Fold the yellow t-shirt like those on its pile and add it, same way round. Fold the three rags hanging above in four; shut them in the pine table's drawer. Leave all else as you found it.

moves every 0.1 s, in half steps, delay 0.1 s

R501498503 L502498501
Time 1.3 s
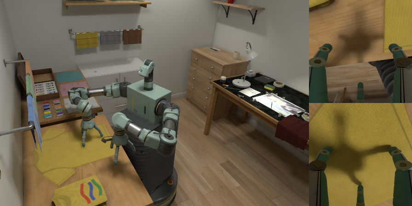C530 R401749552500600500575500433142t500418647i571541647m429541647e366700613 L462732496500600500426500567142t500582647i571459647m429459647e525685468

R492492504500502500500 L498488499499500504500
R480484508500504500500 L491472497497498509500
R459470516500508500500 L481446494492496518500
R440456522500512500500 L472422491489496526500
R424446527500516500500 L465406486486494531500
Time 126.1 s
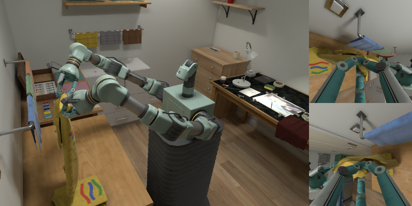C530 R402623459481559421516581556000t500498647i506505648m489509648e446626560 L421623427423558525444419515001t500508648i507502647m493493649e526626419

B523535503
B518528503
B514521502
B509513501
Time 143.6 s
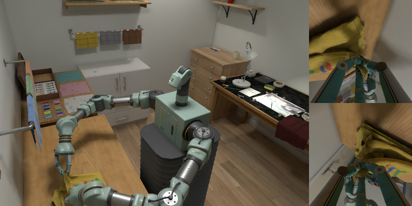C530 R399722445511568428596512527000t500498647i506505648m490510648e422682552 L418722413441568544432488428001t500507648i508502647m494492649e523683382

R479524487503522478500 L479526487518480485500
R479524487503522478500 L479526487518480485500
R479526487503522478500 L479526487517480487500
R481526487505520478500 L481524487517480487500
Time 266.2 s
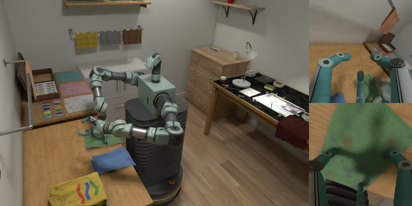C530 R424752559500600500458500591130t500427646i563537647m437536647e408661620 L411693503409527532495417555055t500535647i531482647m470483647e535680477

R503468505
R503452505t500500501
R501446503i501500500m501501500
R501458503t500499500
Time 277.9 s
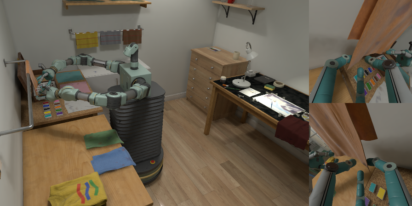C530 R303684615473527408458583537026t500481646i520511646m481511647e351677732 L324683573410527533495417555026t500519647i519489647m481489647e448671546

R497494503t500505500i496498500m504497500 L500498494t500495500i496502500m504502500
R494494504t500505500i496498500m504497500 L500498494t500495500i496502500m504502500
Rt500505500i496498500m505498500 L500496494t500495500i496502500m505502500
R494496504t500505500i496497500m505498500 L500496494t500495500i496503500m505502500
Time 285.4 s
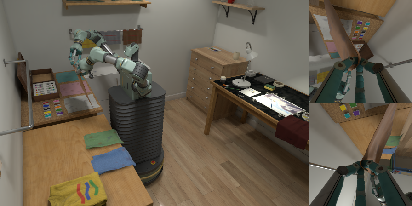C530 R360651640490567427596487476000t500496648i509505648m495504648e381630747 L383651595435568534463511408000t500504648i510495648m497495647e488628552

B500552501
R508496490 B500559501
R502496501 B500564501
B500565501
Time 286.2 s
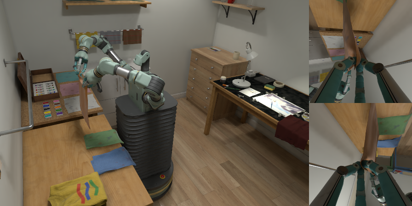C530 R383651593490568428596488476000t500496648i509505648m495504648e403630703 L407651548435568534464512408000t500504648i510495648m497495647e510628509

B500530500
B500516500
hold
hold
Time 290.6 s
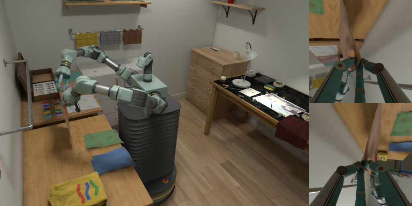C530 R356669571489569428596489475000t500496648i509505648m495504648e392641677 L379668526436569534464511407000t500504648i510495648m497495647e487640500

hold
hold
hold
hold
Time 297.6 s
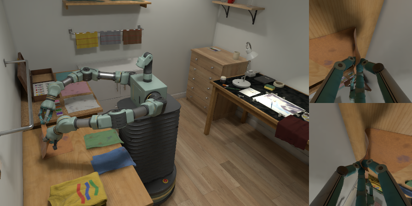C530 R328726557484570431598520497000t500496648i511504648m497505648e379676656 L353726512435571527445480419000t500504648i510495648m496496647e463673498

R542536525504492508500i465482471 L543536523491510501500
R543538523504492508500 L544538521493508502500
R541538522504492508500 L541540522493508502500
R539540521504492508500 L540542519493508502500
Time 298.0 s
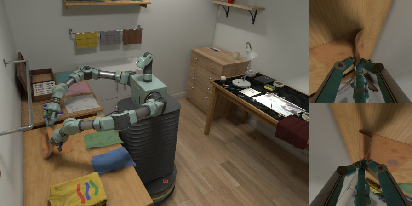C530 R334732560484571432597524502000t500496648i511504648m497505648e378675661 L359732516435571527441476423000t500504648i510495648m497496647e467673495

R539540521504494508500 L539542521491508501500
R537542521504494508500 L539542521491506501500
R537542521504494508500 L539542521491506501500
R537542521504496508500 L537542521491504501500
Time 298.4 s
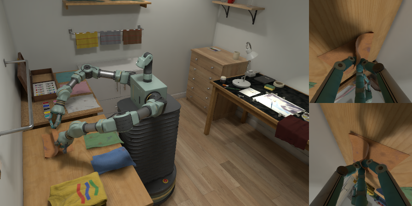C530 R340739563484572433596528506000t500496648i511504648m497505648e378675665 L365739519436572527438472426000t500504648i510495648m497496647e470673493

R539540521504496508500 L537540521491504501500
R543534523504496508500 L541534522491504501500
R547526524502494507500 L545526523491506501500e508494496
R543518523502494507500e501496515 L543518523493506502500e511498493
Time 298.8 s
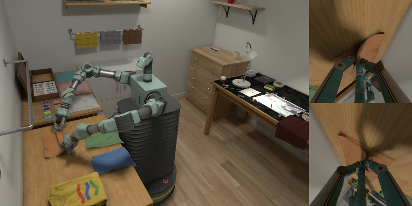C530 R346746566482573434594531509000t500496648i511504648m497505648e379673666 L371746522436573525437468429000t500504648i510495648m497496647e471671493

R538510519e499504516 L538508519e513502492
R525504513 L527502513496504501500
R514500509501498503500
R507498504
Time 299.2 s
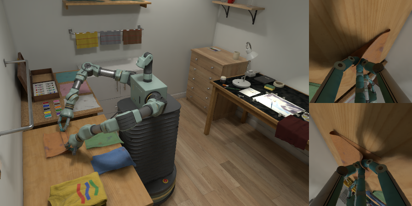C530 R351748568482573433593534512000t500496648i511504648m497505648e379673669 L376747524436573525435466432000t500504648i511495648m497496647e473670492

hold
hold
hold
R505496504
R506496506e498510506
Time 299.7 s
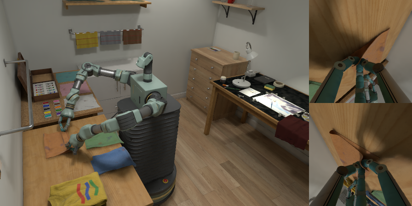C530 R351748569482573434593534513000t500496648i511504648m497505648e379673669 L376748524436573525435466432000t500504648i511495648m497496647e473670492

R510496508e497514508
R510496508e498518514
R508496507
hold
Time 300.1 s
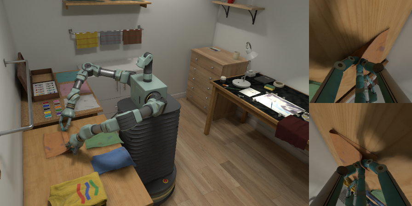C530 R352747569482573434593534513000t500496648i511504648m497505648e378674671 L376748524436573525435466432000t500504648i511495648m497496647e473670492

hold
L502498501
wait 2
R503496503t500529480m531479471 Lm530520471
R503494503t500519486i474487480m521484480 L502494501t500481486i473514479m521514481e501514496
R503492503t500499496i492498493m502496494 Lt500501496i492503493m502503494e502518494
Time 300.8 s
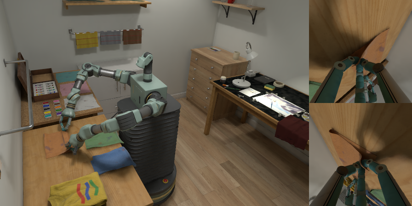C530 R353747570482573433593534513000t500495648i511504648m497505648e378674671 L376748524436573525435466432000t500505648i511496648m497496647e473670492

R501492503t500487499i506506498m487505498 L504492501500498500500t500514498i506495498m487495499
R501490503t500486499i508508499m484506500 L504492501t500516499i508493499m484493501e504518493
R504490501t500484500i509508501m484507502 L505490504t500515500i509493500m484492502e504520493
R508490503t500493500i505504501m493504501 L504490506t500506500i505496500m493496501e504522493
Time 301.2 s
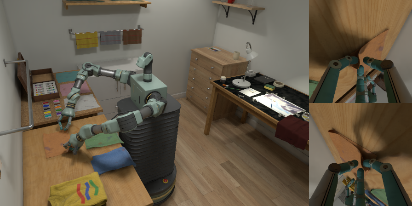C530 R352746570482573434593534513023t500481646i517510646m483510646e379674672 L376747524436573524435466432024t500521646i517490646m483490646e475672491

R509492503i501501501m499501501 L507492504t500501500i501499500m499499500e506516494
R511494506t500501500 L511494506
R514496509 L515494505t500499500
R516498514t500501500 L522496505
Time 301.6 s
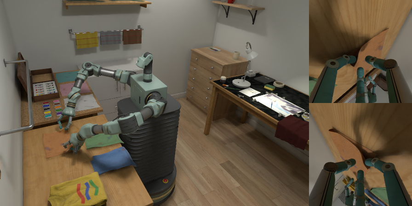C530 R354746570482573434593534513027t500478646i518511647m482511647e379673673 L377746525436573524435466432027t500522646i518489646m482489646e476673490

R521498520 L528498505
R523498525 L534500507
R527498528 L538498506e523512487
R525498532 L541498503e531518483
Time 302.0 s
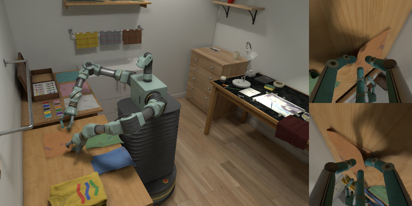C530 R357746574482573434593534513026t500479646i518511647m482511647e379673676 L382746525436573524435466432027t500521646i518489646m482489646e480673488

R524496535 L542494499e538514481
R521488539 L544490495
R520480540 L542480493
R517466537e511476531 L538466494
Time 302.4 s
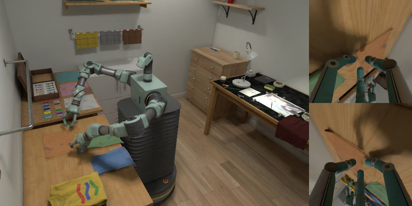C530 R360745579482573434593534513026t500479646i518511647m482511647e380673682 L388745524436573524435466432027t500521646i518489646m482489646e486674485

R515454532e513466530 L533454494
R511440523e514460521 L527440496
R508436520e515460520 L520434496
R506438513e513462511 L515436499
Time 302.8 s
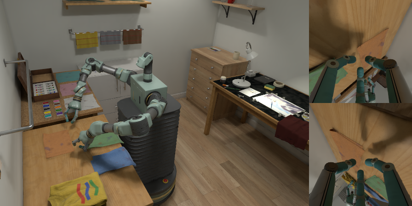C530 R361737584482573434593534512026t500479646i518511647m482511647e382667687 L393737523436573524435466432027t500521646i518489646m482489646e492670484

R506446508 L510444501
R504462506 L506462502
hold
L502490501
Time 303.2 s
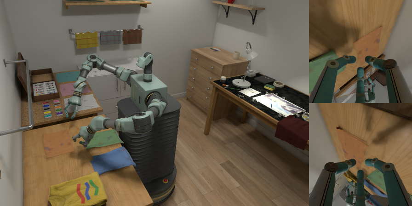C530 R362730585482573434593534513026t500479646i518511647m482511647e384663689 L394730523436573524435466432027t500521646i518489646m482489646e494667484

hold
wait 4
R503498499
hold
hold
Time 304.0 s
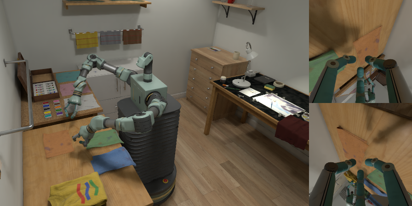C530 R362730585482573434593534513026t500479646i518511647m482511647e384663689 L394730523436573524435466432027t500521646i518489646m482489646e495667484

R502498501
hold
hold
B500503505
B499513520
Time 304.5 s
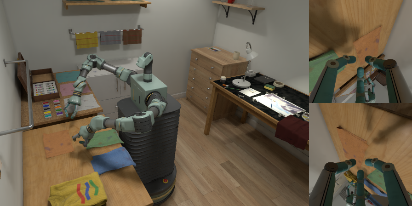C530 R362730584482573434593534513026t500479646i518511647m482511647e384663688 L394730523436573524435466432027t500521646i518489646m482489646e495667484

B497525538
B496533550
B496534551
B497528542
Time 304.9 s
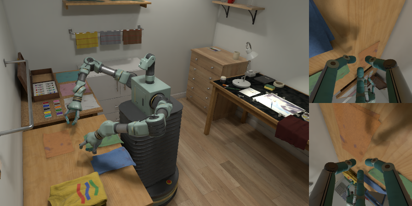C530 R375730556491573432591534525026t500479646i518511647m482511647e383662663 L415730499433573516445466424027t500521646i518489646m482489646e520667474

B498515524
hold
hold
hold
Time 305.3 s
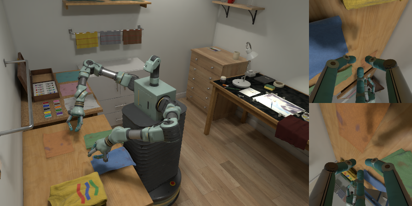C530 R379730549494573432590534528026t500479646i518511647m482511647e384663656 L421730494433573513448466422027t500521646i518489646m482489646e527666472

R506498496500500500500
hold
R508496496
hold
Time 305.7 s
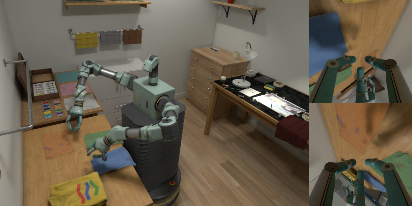C530 R380730548494573432590534528026t500479646i518511647m482511647e384663655 L422730493433573513448466422027t500521646i518489646m482489646e528667472

hold
R495498503504500499500t500498501i501500500m499501500 L501492504495504503500t500502500i503499500m498499500
R490496499508500501500t500490501i509505500m491505500 L503488503491510503500t500511500i510495500m490495500
R482496496515500501500t500482500i516509500m484509500 L506480502481518506500t500516500i514492500m486492500
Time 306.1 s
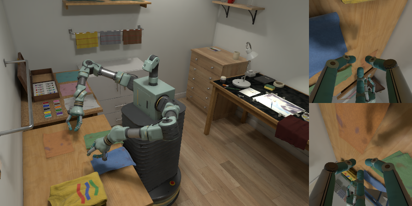C530 R379730548494574433590534529031t500476647i520512647m480512647e384662654 L422730493432573513447464423033t500525646i521488646m479488646e528666472

R475494494519500500500t500476500i521512500m479512500 L505476504474522508500
R471496493523500499500t500475499i523513499m477513499 L505472504471526511500
R471494493525500500500t500474499i524514499m476514499 L504470506469528511500
R471494493525500500500t500473499i524514499m476514499 L505468504469530511500
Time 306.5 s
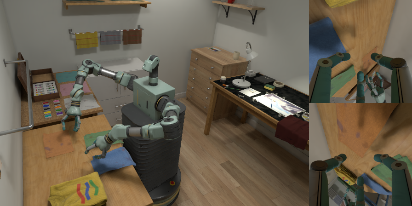C530 R374730547494581442590530532092t500445647i546527647m454527647e385660649 L422726493430571511440451437059t500538646i532481646m468481646e530665472

R471494493525500500500t500482500 L506470506469530511500
R470496494526500498500 L506470506469530511500
R472496495526500498500t500498500i503502500m497502500 L506470506469530511500
R472496495523500499500 L506472506469528511500
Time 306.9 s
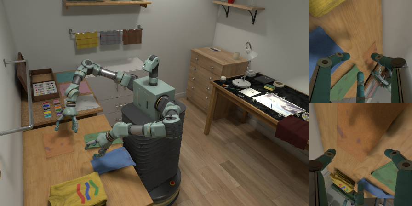C530 R370730546495588454590524536129t500427647i563536646m437536646e386658641 L423721494428569511434438457059t500538646i533481646m468481646e532663473

R473496493523500499500 L505472504469528511500
R475498494521500499500 L504474506467528512500
R478500495520498498500 L504478506467530512500
R480502496517498499500 L504480506469530511500e507506498
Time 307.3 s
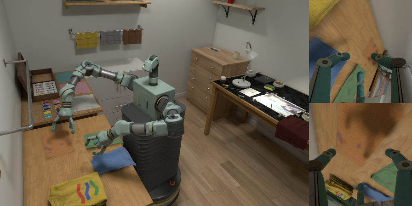C530 R365730545496593465590519539130t500427647i563537647m437537647e387657632 L423718494426566511433428479059t500538646i533481646m468481646e534662473

R480506496515498499500 L504480506469530511500e509508497
R480508496515498499500 L504480508469530511500
R480512496515498499500 L504480508469528511500
R480516496515500499500 L504480508469528511500
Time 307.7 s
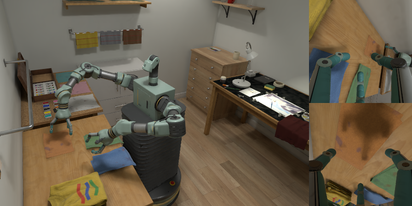C530 R362732545497596473590515542130t500427647i563537647m437537647e388658626 L424715495424564512436423502059t500538646i533481646m468481646e536662473

R480518496515500499500 L503480509469528511500
R480518496515500499500 L503482509469530511500
R480518496515498499500 L503482509469530511500
R482518496515498499500 L503484509469530511500
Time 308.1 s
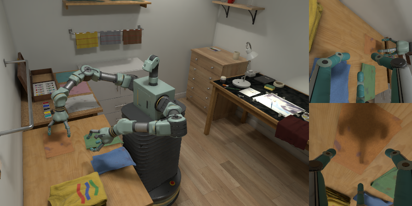C530 R359735544498598481590510543130t500427647i563537647m437537647e389661618 L424712496422561514443422525059t500538646i533481646m468481646e538662473

R484520497515498499500e509538446 L503482509468530513500
R488520498515498499500e509542448 L503482509468530513500
R490520499515498499500e510544451 L503484509468528513500
R492518499515498499500e513542447 L501484509467528510500
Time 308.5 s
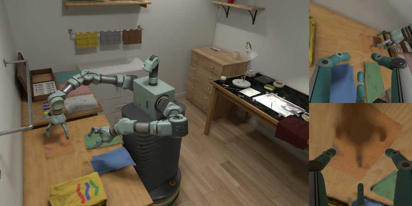C530 R356738543499599490589505545130t500427647i563537647m437537647e390666611 L424710497420558516454425547059t500538646i533481646m468481646e539662473

R494518500515498499500e516540451 L501486509467528510500
R497520501 L501484509469530511500
R499522502508500501500 L501482509469530511500
R499524502 L501480511469530511500
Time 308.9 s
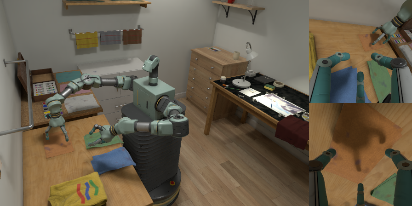C530 R355742543500600496589502546130t500427647i563537647m437537647e392671605 L425708498420557519467432566059t500538646i533481646m468481646e540662473

R499524502504500501500 L503480511469528511500
R499526504 L501482511469528511500
R501526504503500499500 L501484511469528511500
R501524504503500499500 L501484511467530510500
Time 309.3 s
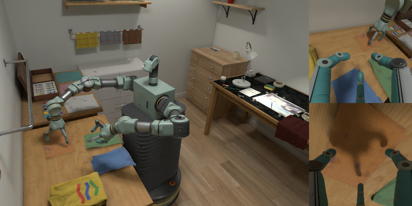C530 R355746543500600498589501546130t500427647i563537647m437537647e392674603 L425705499420556522482443580059t500538646i533481646m468481646e541663473

R501522504 L501486511469530511500
R501518503502500501500 L501488511473526510500
R501514503502500501500 L499492508479520508500
R503508503 L500492506485512506500
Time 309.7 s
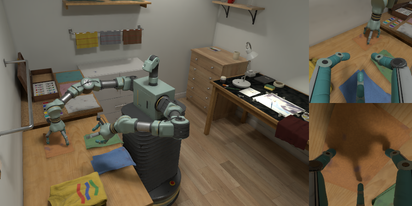C530 R355750543500600500589500546130t500427647i563537647m437537647e393676602 L425704500420555525498455589059t500538646i533481646m468481646e541664473

hold
R503500505
L501498504
hold
hold
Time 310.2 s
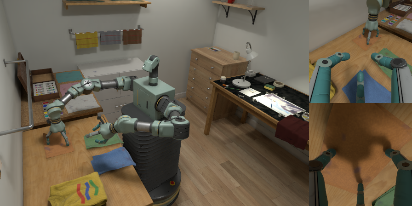C530 R355750543500600500589500546130t500427647i563537647m437537647e393677602 L424703500420555525501458591059t500538646i533481646m468481646e541664473

hold
hold
hold
R503498505
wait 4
R503502505
R503506505
R503508505
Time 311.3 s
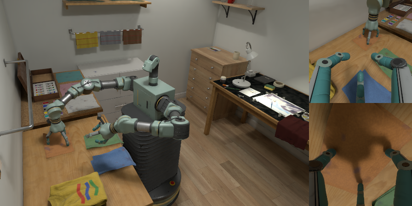C530 R355751543500600500589500546130t500427647i563537647m437537647e392677602 L424703500420555525500458591059t500538646i533481646m468481646e541664472

R503508503
hold
hold
R503502503
hold
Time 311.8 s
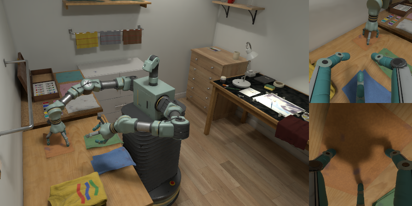C530 R355752543500600500589500546130t500427647i563537647m437537647e392677602 L424703500420555525500458591059t500538646i533481646m468481646e541664473

hold
R501504503
Ri500499500
Rm500499500
hold
Ri499499500
Rt500501500
R503502505
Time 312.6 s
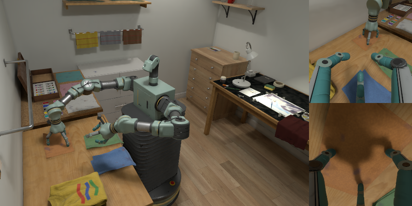C530 R355752543500600500589500546131t500427646i564537646m437537646e393678601 L425703500420555525500458591059t500538646i533481646m468481646e541664472

Ri499499501
hold
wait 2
R501502503500494500500i499498500
R501502504500486500500m500499501
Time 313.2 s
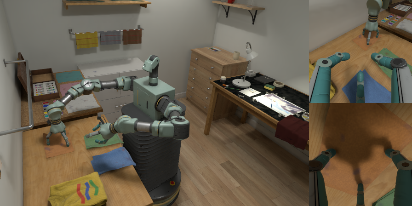C530 R355752543500600500588500547130t500427646i563537647m436536646e392678602 L425703500420555525500458591059t500538646i533481646m468481646e541664473

R500502506500474500500
R497502508500464500500i499499501
R496502513500456500500i500499501
R492502516500454500500
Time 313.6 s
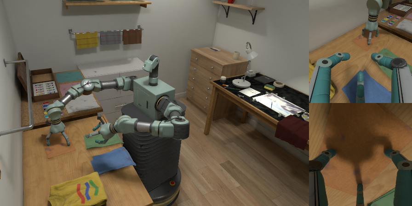C530 R354752544500600500580500560130t500427646i562537647m435536647e392678602 L425703500420555525500458591059t500538646i533481646m468481646e541664473

R491502522500452500500m502500500
R489502528500452500500
R485502533500452500500
R484502537500452500500t500501501i501499500m502501500
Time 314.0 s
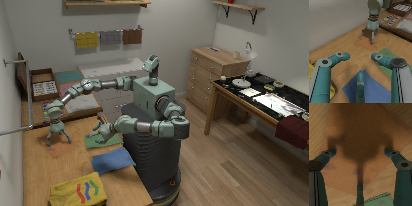C530 R352752547500600501563499578129t500427646i562536647m436536647e391678604 L425703500420555525500458591059t500538646i533481646m468481646e541664473

R480502542500452500500
R479502546500452500500t500501501m502501500
R477502549500454500500i501499499
R479502552500454500500
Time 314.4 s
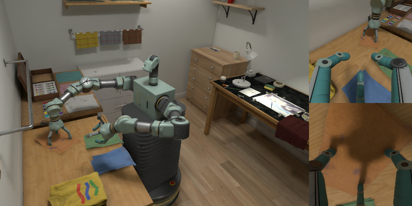C530 R349752552500600500541500591130t500426647i563536647m437536647e389677609 L425703500420555525501458591059t500538646i533481646m468481646e541664473

R478502554500454500500i501500499
R478502554501452498500
R478502554501452498500t500502500i501501500
R478502554500452500500
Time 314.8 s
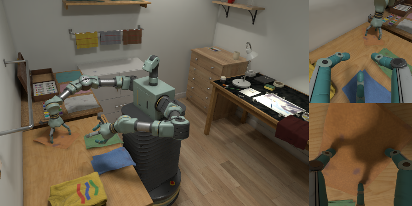C530 R345752560500600500517500599130t500426647i563536646m437537646e386676616 L424703500420555525501458591059t500538646i533481646m468481646e541664472

R481502553500454500500t500503500
R481502551500454500500m500500501
R484502547502454501500
R488502542502452501500
